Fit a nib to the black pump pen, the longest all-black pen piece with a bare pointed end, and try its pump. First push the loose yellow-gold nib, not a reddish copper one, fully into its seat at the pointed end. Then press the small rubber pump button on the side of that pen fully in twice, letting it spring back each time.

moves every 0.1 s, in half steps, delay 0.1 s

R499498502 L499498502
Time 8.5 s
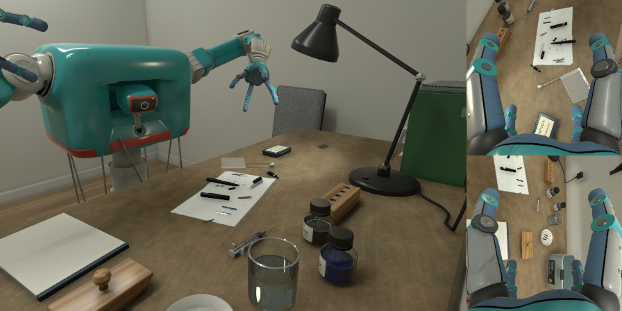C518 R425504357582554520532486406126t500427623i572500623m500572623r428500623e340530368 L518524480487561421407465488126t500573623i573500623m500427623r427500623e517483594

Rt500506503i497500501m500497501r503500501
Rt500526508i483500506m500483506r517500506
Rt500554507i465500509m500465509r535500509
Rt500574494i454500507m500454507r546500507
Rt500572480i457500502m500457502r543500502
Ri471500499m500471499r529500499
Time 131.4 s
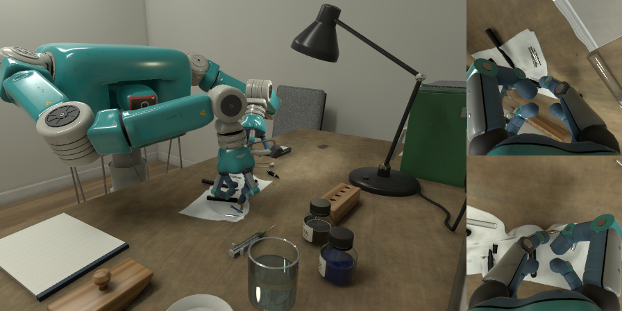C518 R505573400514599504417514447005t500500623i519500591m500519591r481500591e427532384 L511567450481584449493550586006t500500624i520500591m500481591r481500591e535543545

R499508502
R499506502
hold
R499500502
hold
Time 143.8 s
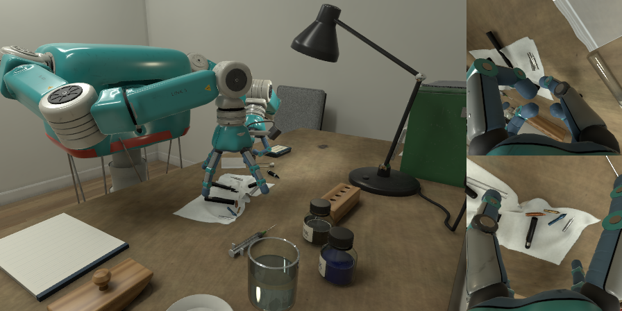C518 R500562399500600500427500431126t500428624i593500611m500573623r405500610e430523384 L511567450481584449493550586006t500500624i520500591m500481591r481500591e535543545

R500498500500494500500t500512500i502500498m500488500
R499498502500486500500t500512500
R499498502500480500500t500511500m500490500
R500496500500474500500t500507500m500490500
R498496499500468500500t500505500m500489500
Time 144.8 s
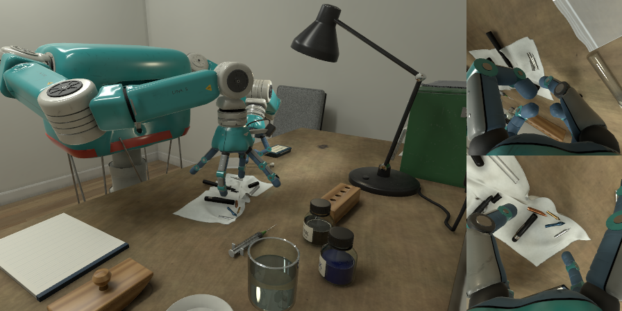C518 R500563398499600500465500406081t500450624i596500608m500544623r404500609e430521383 L511567450481584449493550586006t500500624i520500591m500481591r481500591e535543545

R500498500500462500500t500508498m500487489
R500498500500462500500t500507497m500489492
R500498500498464499500t500508494m500489495
R498498499500464497500t500510491m500490498
R498498499500464500500t500512490m500487499
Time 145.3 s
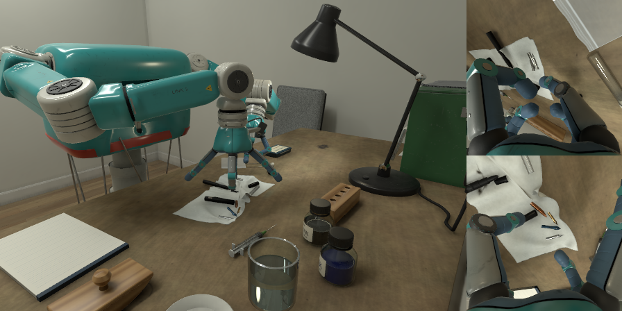C518 R501563398500600500499500400051t500462619i596500608m500527612r404500609e430520383 L511567450481584449493550586006t500500624i520500591m500481591r481500591e535543545

R498498499500464500500t500510494m500489500
R499498502500464500500t500507497m500495500
R499500502500464500500t500506499m500496500
R500500500500464500500t500505500
R501502498500464500500t500505500
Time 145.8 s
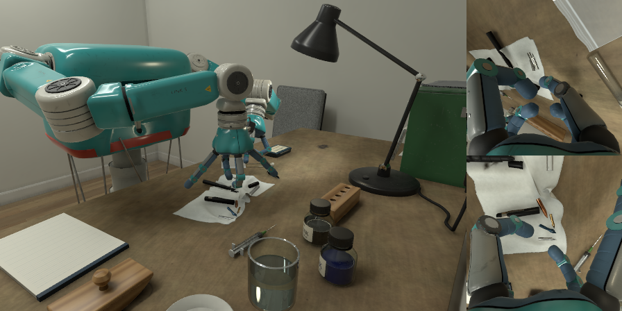C518 R500563397500600500530500405028t500474611i596500608m500516611r404500609e430520383 L511567450481584449493550586006t500500624i520500591m500481591r481500591e535543545

R501502498500464500500t500506500
R500504500500464500500t500505500
R500506500500462500500t500505500
R500506497500462500500t500500499m500499499e497494498
R500506497500464500500t500502498i498500502m500496497r501500501
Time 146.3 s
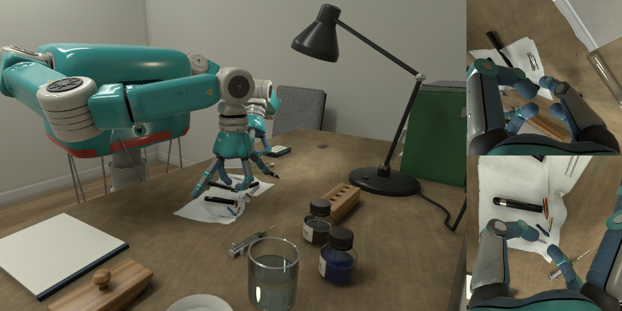C518 R501566397499600500564501423018t500483611i596500608m500515611r404500609e430520383 L511567450481584449493550586006t500500624i520500591m500481591r481500591e535543545

R500506497498464499500t500502500i501500500m500500499r500500499
R500510500500464500500t500502500i499500501m500497499r501500500
R501510498500464500500t500503499i495500504m500496498r503500502
R501508498500464500500t500501500i500500499m500502501r497500497
R500508497500464500500i502500498r497500497
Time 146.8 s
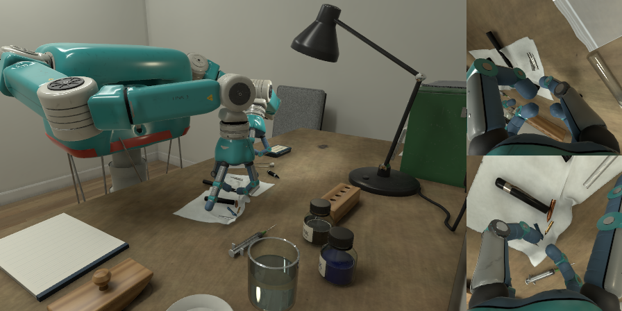C518 R501569396499600500586501450012t500485610i592500612m500511609r408500613e430519383 L511567450481584449493550586006t500500624i520500591m500481591r481500591e535543545

R500508497500470500500t500500501i503500498r496500497
R500506500500476497500r497500497
R500502500500482497500i503500497
R500500500500488500500i503500497r497500497
Ri503500497r498500498
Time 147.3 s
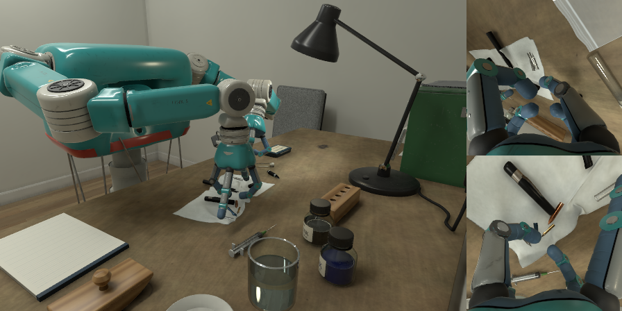C518 R502571395500600500596500472015t500486611i594500611m500515611r408500612e430520383 L511567450481584449493550586006t500500624i520500591m500481591r481500591e535543545

R499498502500498500500r496500496
hold
hold
R497504500500498500500t500501499m500499499
R494512501t500503498i497500503m500495497r498500498
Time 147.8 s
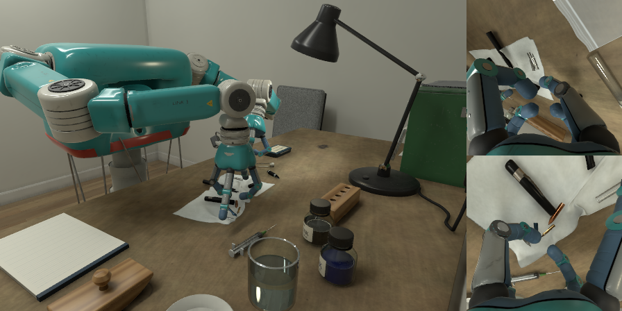C518 R502571395500600500596500474015t500486611i596500608m500515611r408500612e430520383 L511567450481584449493550586006t500500624i520500591m500481591r481500591e535543545

R497516500500498500500t500501500i500500501m500499500r496500497
R503514500t500502499i497500502m500497499r498500498
R506510499t500502499i496500504m500497499r501500500
R506508499t500500501i501500499m500500501r496500497
R503506500t500499502m500502502
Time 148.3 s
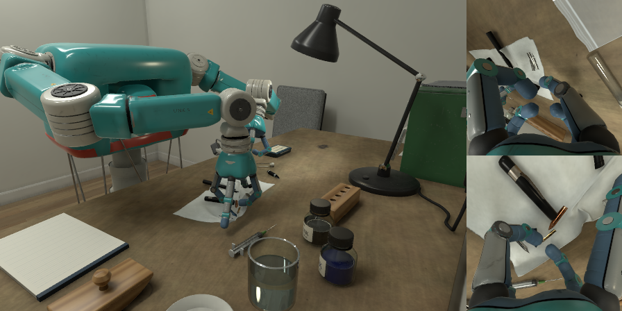C518 R502575395500600500597500475009t500488609i592500612m500511609r410500614e430522384 L511567450481584449493550586006t500500624i520500591m500481591r481500591e535543545

R503506500r493500494
Rr497500497
Rr497500497
hold
hold
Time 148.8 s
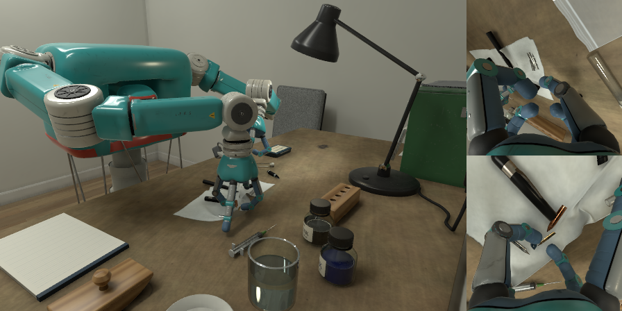C518 R503577395500600500597500475012t500487611i596500609m500513611r406500611e431523385 L511567450481584449493550586006t500500624i520500591m500481591r481500591e535543545

hold
hold
hold
hold
hold
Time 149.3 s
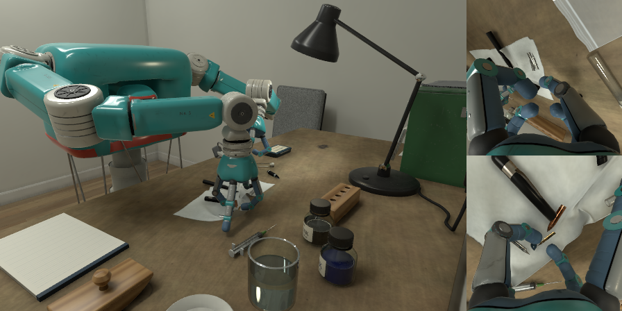C518 R503577395500600500597500475012t500487611i596500609m500513611r406500611e431523385 L511567450481584449493550586006t500500624i520500591m500481591r481500591e535543545

hold
hold
hold
hold
hold
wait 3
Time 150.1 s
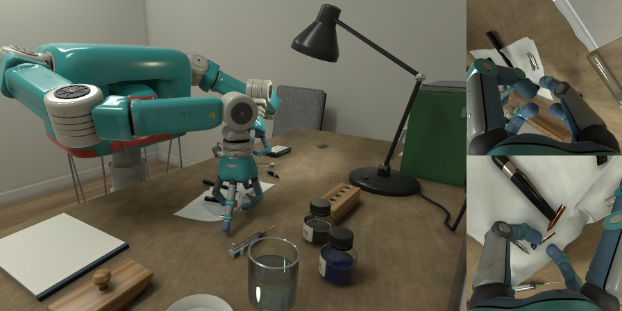C518 R503577395500600500597500475012t500487611i596500609m500513611r406500611e431523385 L511567450481584449493550586006t500500624i520500591m500481591r481500591e535543545

hold
hold
hold
hold
hold
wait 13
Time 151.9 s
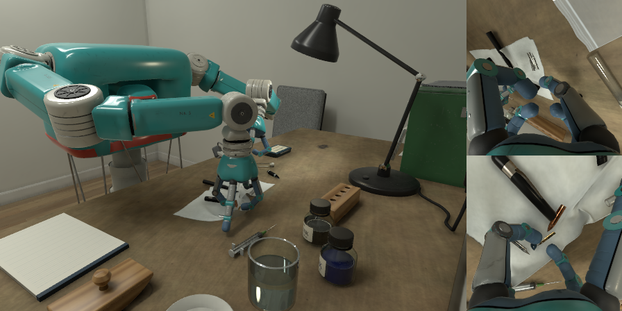C518 R503577395500600500597500475012t500487611i596500609m500513611r406500611e431523385 L511567450481584449493550586006t500500624i520500591m500481591r481500591e535543545

hold
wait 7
R499500502
R499504502
R499504502
R497502500
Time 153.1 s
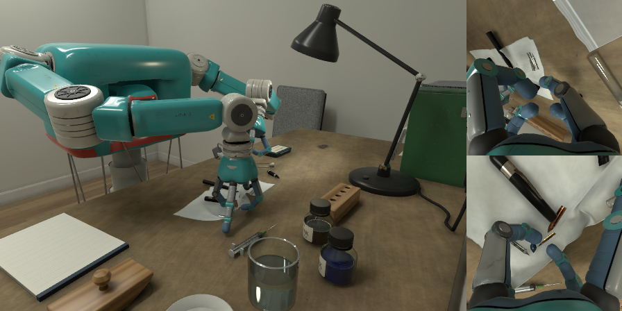C518 R503578395500600500597500475012t500487611i596500609m500513611r406500611e431523385 L511567450481584449493550586006t500500624i520500591m500481591r481500591e535543545

R497500500
hold
hold
hold
R500500500
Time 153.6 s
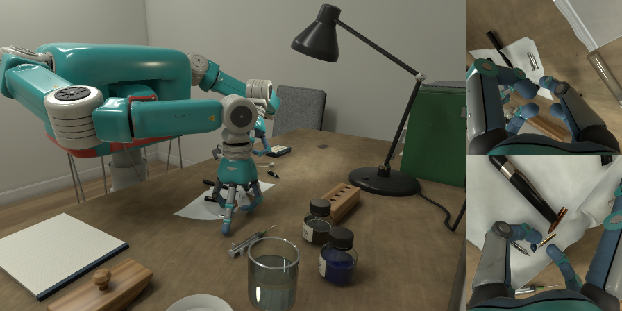C518 R503578395500600500597500475012t500487611i596500609m500513611r406500611e431524385 L511567450481584449493550586006t500500624i520500591m500481591r481500591e535543545

hold
hold
R499498502t500499500
hold
hold
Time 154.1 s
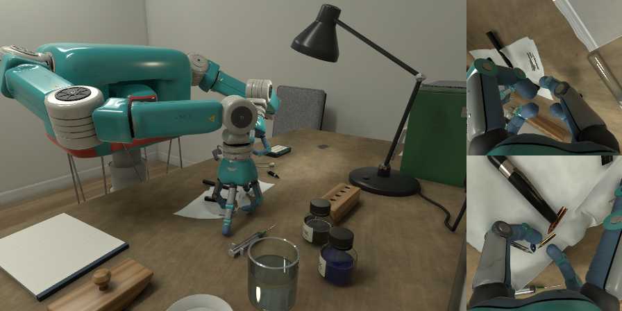C518 R503579395500600500597500475012t500487611i596500609m500513611r406500611e431524385 L511567450481584449493550586006t500500624i520500591m500481591r481500591e535543545

hold
hold
hold
hold
R499498502499500502500
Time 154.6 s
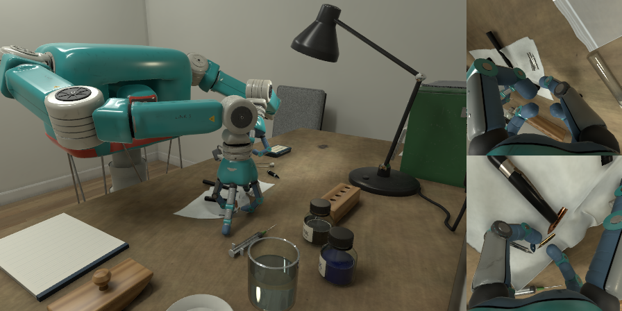C518 R503579395500600500597500475013t500487611i596500609m500513611r406500611e431524385 L511567450481584449493550586006t500500624i520500591m500481591r481500591e535543545

R500498500501500508500
R500498500505500517500
R502496501
R499496502502500504500
hold
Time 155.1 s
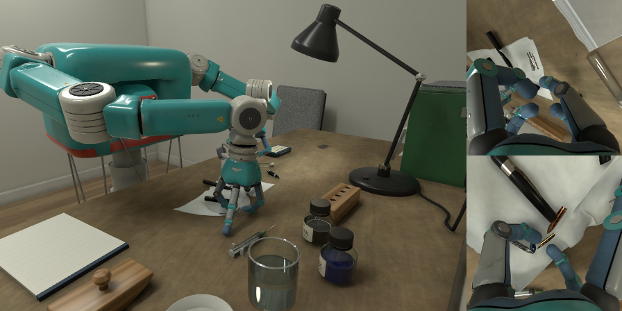C518 R503579395492600502596509475013t500487611i596500609m500513611r406500611e435522389 L511567450481584449493550586006t500500624i520500591m500481591r481500591e535543545

Rt500504500m500496500
Rt500505500
R500498500t500505500m500495500
Rt500505500m500495500
Rt500505500m500495500
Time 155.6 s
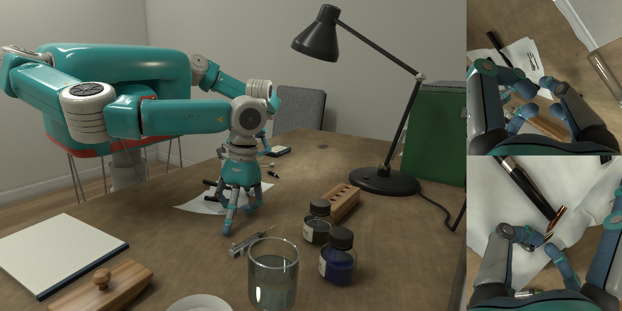C518 R503579395491600503596509475004t500491611i596500609m500509611r406500611e435522389 L511567450481584449493550586006t500500624i520500591m500481591r481500591e535543545

Rt500505500m500495500
Rt500502500m500499500
Rt500503497i499500501m500496497r498500498
Rt500505496i495500504m500493496r501500501
Rm500493496r504500503
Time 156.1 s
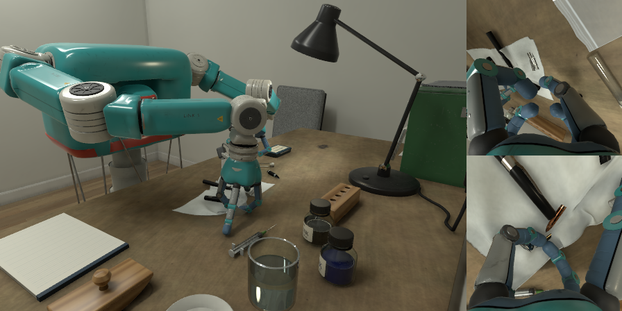C518 R503578395491600503596509475000t500494612i596500609m500506611r406500611e435522389 L511567450481584449493550586006t500500624i520500591m500481591r481500591e535543545

Ri495500504r504500503
Ri495500504r505500503
R499498502i495500504r505500504
Ri494500504r505500504
Rr506500504
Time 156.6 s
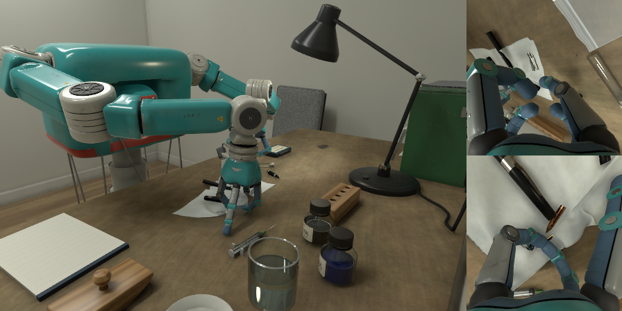C518 R503578395491600503596509475000t500495611i590500614m500504610r409500613e435522389 L511567450481584449493550586006t500500624i520500591m500481591r481500591e535543545

Ri494500504r504500503
hold
Ri494500504r504500503
Rr503500502
R497498500
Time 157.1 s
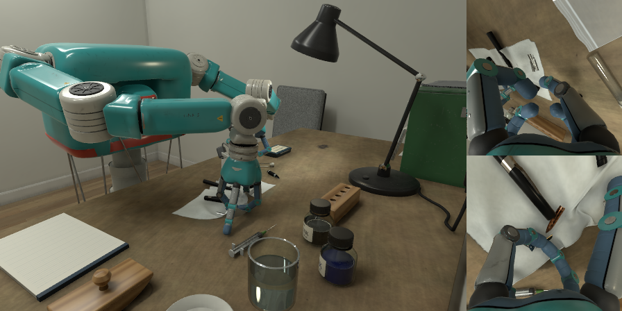C518 R503578395492600503596509475000t500495611i588500615m500505610r411500614e435522389 L511567450481584449493550586006t500500624i520500591m500481591r481500591e535543545

R497494500
R499490502r503500502
R499488502i495500503r504500503
Rr504500502
Ri497500501r502500502
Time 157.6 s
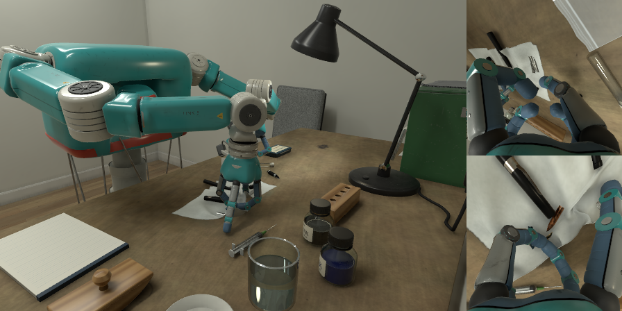C518 R503577395491600503596509475000t500495611i583500618m500505610r414500617e435522389 L511567450481584449493550586006t500500624i520500591m500481591r481500591e535543545

Ri498500501
Ri498500501r502500501
Rr501500500
R500496500
R500488500r501500500
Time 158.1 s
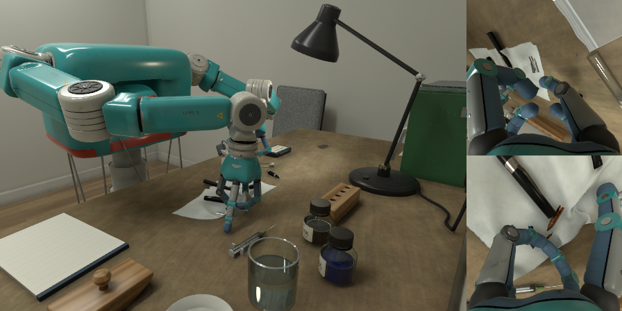C518 R503577395491600503596509475000t500495611i580500620m500505610r417500619e435521389 L511567450481584449493550586006t500500624i520500591m500481591r481500591e535543545

R499478502r503500501
R495472503496500492500t500501498i503500498m500498498r499500500
R489472504495500483500t500496499i510500494m500504499r492500495
R489482501496500486500t500491500i513500491m500509501r489500493e472496468
Rt500491500i513500491m500510501r489500492
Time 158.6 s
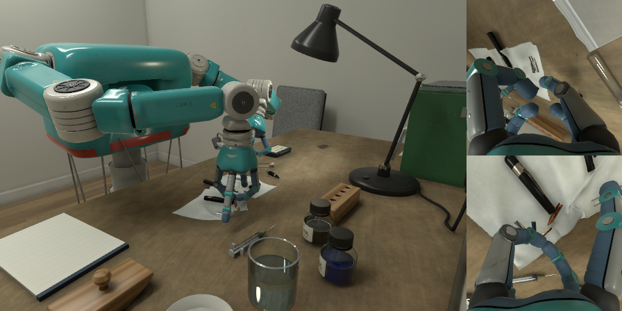C518 R502571395499600500597501475000t500493611i585500617m500506610r415500617e431521384 L511567450481584449493550586006t500500624i520500591m500481591r481500591e535543545

R500496503i509500493r491500493
hold
hold
R499486502
R499476502
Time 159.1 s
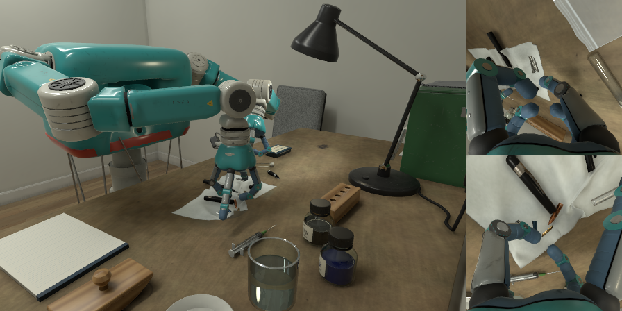C518 R502571395500600500597500475016t500485611i596500609m500515611r404500609e430520383 L511567450481584449493550586006t500500624i520500591m500481591r481500591e535543545

R500470500
R497470500
R497480500
hold
R500496500
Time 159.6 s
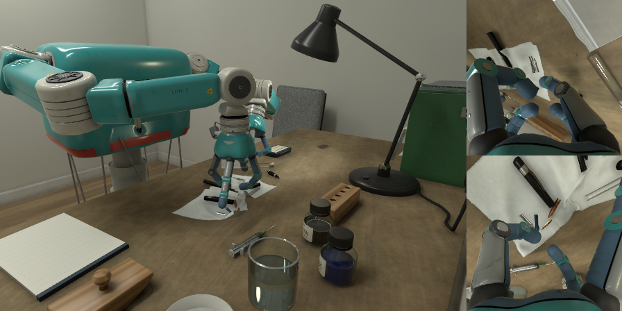C518 R502565395500600500597500475016t500485611i596500609m500515611r404500609e430517382 L511567450481584449493550586006t500500624i520500591m500481591r481500591e535543545

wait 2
Rt500504502i494500505m500499502r507500505
Rt500515505i472500518m500499511r526500517
Rt500528504i449500523m500501517r551500522
Rt500533498i431500518m500502516r568500517
Rt500525494i446500509r554500509
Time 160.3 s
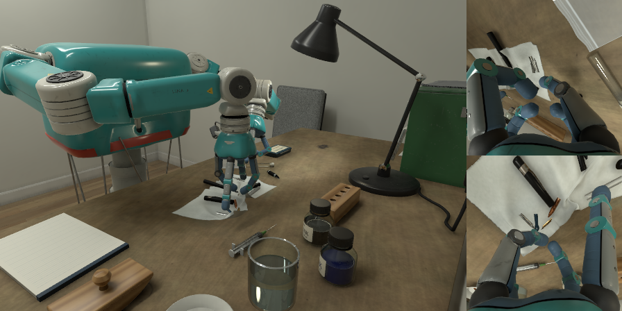C518 R502565395500600500597500475000t500503617i567500627m500517625r433500627e430517382 L511567450481584449493550586006t500500624i520500591m500481591r481500591e535543545

Rt500517491i468500502m500500503
Rt500507495i486500499m500498500
Rt500504497i491500497m500494498r511500497
Rt500497502i488500490m500489490r513500489
Rt500488507i493500474m500492473r507500474
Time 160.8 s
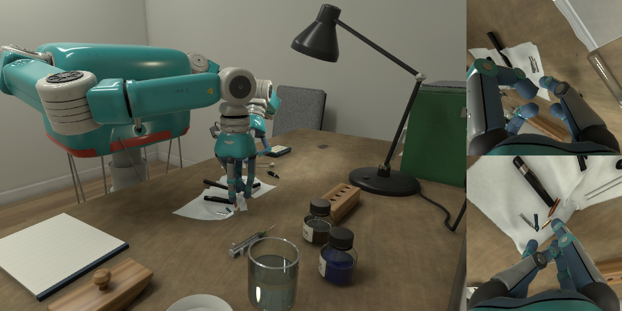C518 R502565395500600500597500475000t500518615i519500631m500523631r480500630e430517382 L511567450481584449493550586006t500500624i520500591m500481591r481500591e535543545

Rt500485507i501500466m500497463r498500464
Rt500482508i507500471m500496467r492500470
Rt500486506i508500482m500497477
Rt500494502i503500491m500503491r497500493
Rt500497501i503500496m500503496r498500498
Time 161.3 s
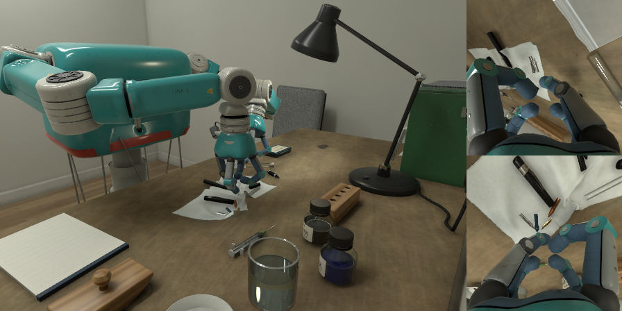C518 R502565395500600500597500475002t500502622i517500594m500518594r482500592e430517382 L511567450481584449493550586006t500500624i520500591m500481591r481500591e535543545

hold
R499502502t500499501m500500498 L488496496501500496500
R498508503 L477494487503500490500
R495512503 L462492477508500483500
R495512503 L450490470509500479500
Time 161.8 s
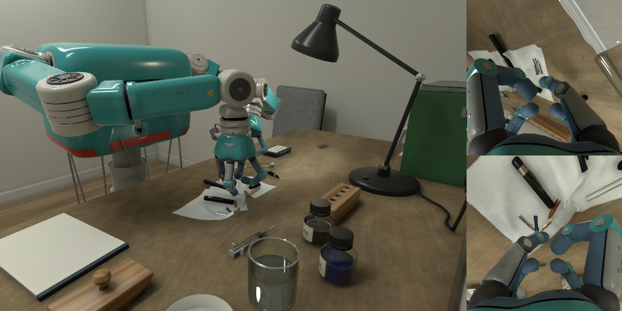C518 R502567395500600500597500475006t500500623i519500591m500520591r481500591e430517383 L508566448485586451495549587006t500500624i520500591m500481591r481500591e535543542

R496512502 L439490464510502475500
R496512502 L431488461512502472500
L429488457514500470500e472482374
L428490456515500468500e465466370
R499496502 L432494451515502468500e462442373
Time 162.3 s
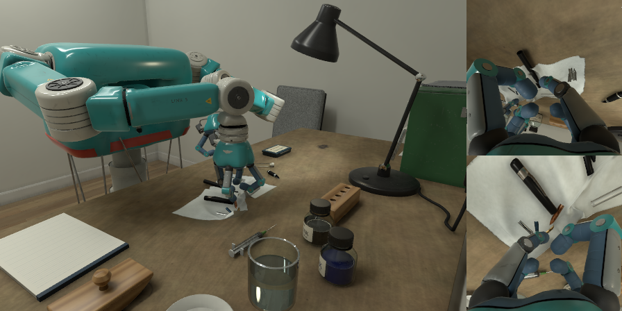C518 R501570396500600500597500475006t500500623i519500591m500520591r481500591e430520382 L491565438508592461507538592006t500500624i520500591m500481591r481500591e533539514

L437496445514502470500e455422380
L444502435514502470500e441414387
L450506427514502470500e425420395
L454510423514502470500e409436405
L460512422512502472500e401458419
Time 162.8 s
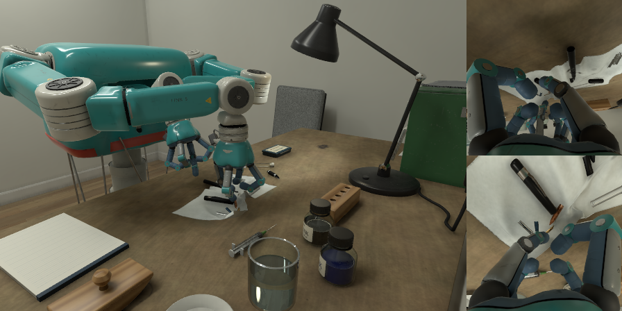C518 R501570396500600500597500475006t500500623i519500591m500520591r481500591e430519382 L477566420534590473517522596006t500500624i520500591m500481591r481500591e517519482

L481516431509500479500
L505520445506500487500
L520520462
L523520475
L521516483
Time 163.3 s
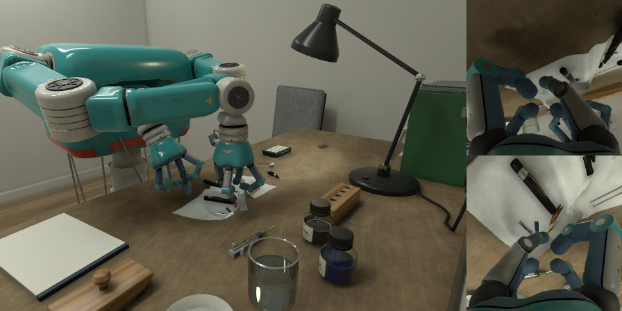C518 R501570396500600500597500475006t500500623i519500591m500520591r481500591e430520382 L476571405547586479520513597006t500500624i520500591m500481591r481500591e499514469

R499498502 L516510490
L509504495
hold
hold
hold
L497502500
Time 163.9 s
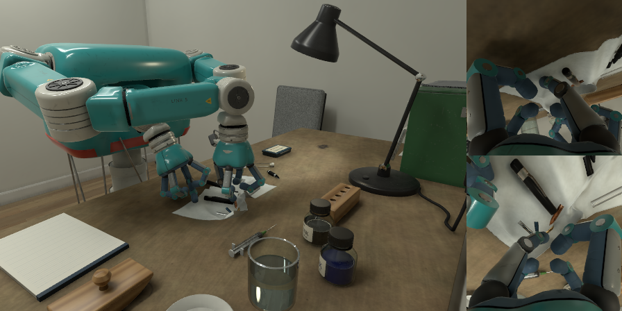C518 R501570396500600500597500475006t500500623i519500591m500520591r481500591e430520382 L479573403547586479520513597006t500500624i520500591m500481591r481500591e499515469

L497510500
L499510502
L500506503
L499508502
Lt500502501
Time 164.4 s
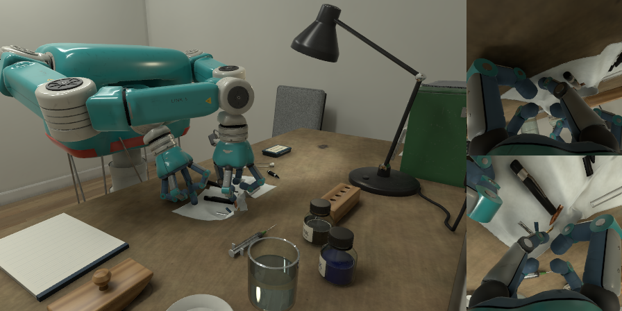C518 R501570396500600500597500475006t500500623i519500591m500520591r481500591e430520382 L479575403547585478520514597004t500498622i520500591m500481591r481500591e499516469

hold
Lt500504502
hold
hold
R499508502 Lt500505503
R499518502
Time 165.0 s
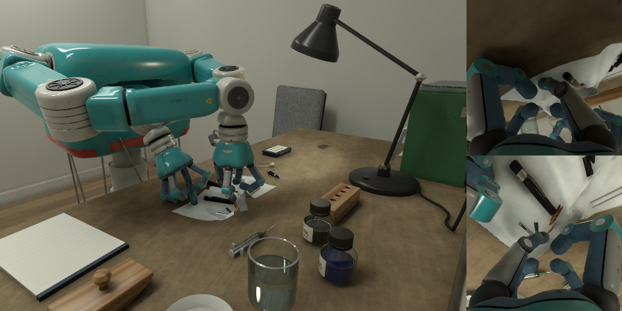C518 R501570396500600500597500475006t500500623i519500591m500520591r481500591e430520382 L479575403547585478520514597004t500498622i520500591m500481591r481500591e499516469

R500518500
R498514499 Lt500506503
R498508499
R500504500 Lt500506504
Lt500507504
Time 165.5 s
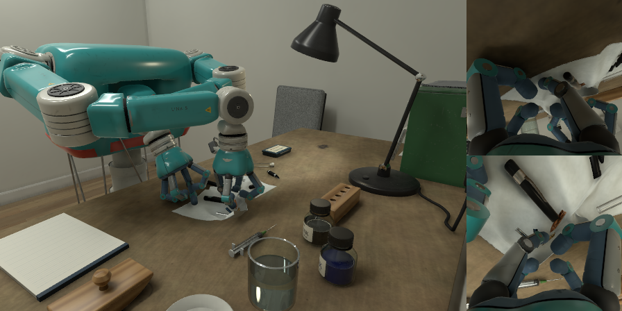C518 R501574396500600500597500475006t500500623i519500591m500520591r481500591e429522383 L479575403547585478520514597004t500498622i520500591m500481591r481500591e499516469

R499500502
hold
L499508502
Lt500508504
hold
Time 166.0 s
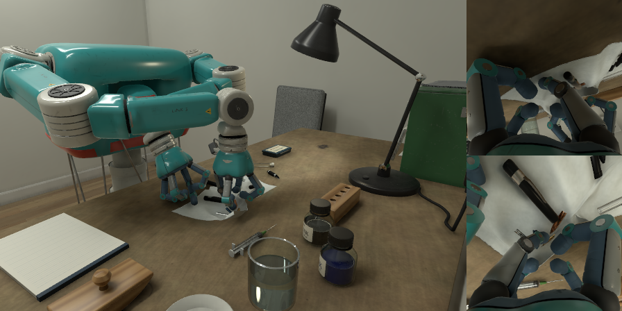C518 R501575396500600500597500475006t500500623i519500591m500520591r481500591e429522383 L479575403547585478520514597004t500499622i520500591m500481591r481500591e499516469

hold
R500498500 L499506502t500509505
R500502500 L499502502
R503502500
R504500498
R507498498
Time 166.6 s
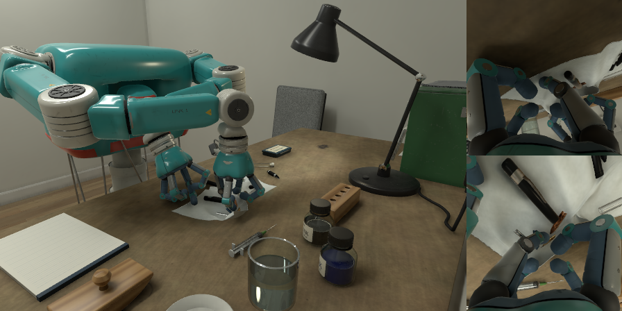C518 R501576396500600500597500475006t500500623i519500591m500520591r481500591e430523383 L479575402547585478520514597005t500500623i520500591m500481591r481500591e499516469

R510498497
R510498497 Lt500509504
R510498497
hold
hold
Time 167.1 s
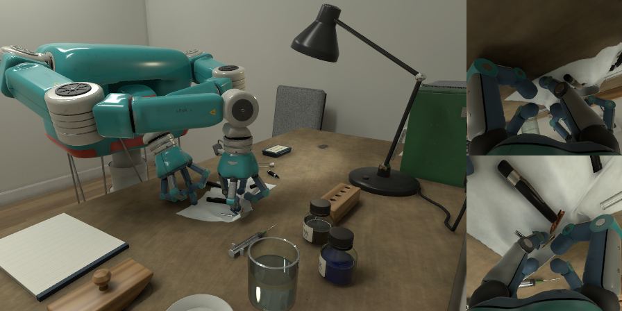C518 R503576395500600500597500475006t500500623i519500591m500520591r481500591e432522385 L479575402547585478520514597006t500500623i520500591m500481591r481500591e499516469

R500498500
hold
hold
hold
hold
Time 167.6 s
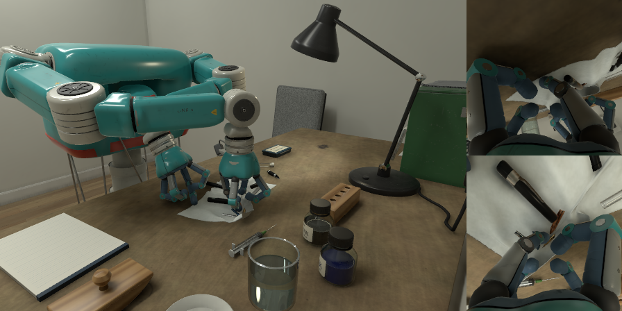C518 R504576395500600500597500475006t500500623i519500591m500520591r481500591e432522385 L479575402547585478520514597006t500500623i520500591m500481591r481500591e499516469

L500502503502498501500
L500500503503494502500
L502496501502490504500
L502494501501488506500
L503490500501484508500
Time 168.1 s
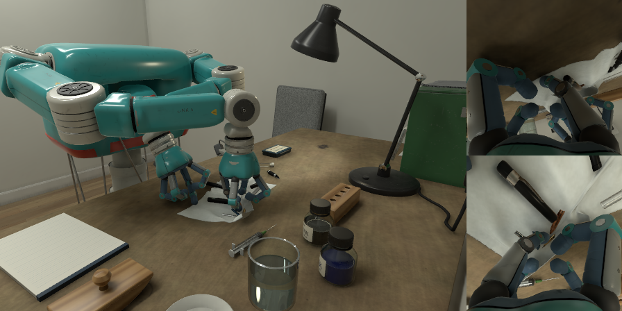C518 R504576395500600500597500475006t500500623i519500591m500520591r481500591e432522385 L479574402546586480516513598008t500502624i520500591m500481591r481500591e498516469

L503488500500480510500t500504501
L504488498500474513500t500499499
L505492497500472513500t500494497
L504496495500476513500t500493497e490512497
L502498497500480510500
